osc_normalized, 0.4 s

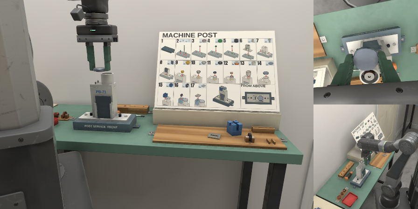R 220 -218 218, 0 0 -100, 60 80 0, 40. Camera -490 -96 303, 88 -39 -28, -40 -91 -1

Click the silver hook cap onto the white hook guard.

[0.278, -0.193, 0.037, 0.000, 0.000, 0.108, 0.46]
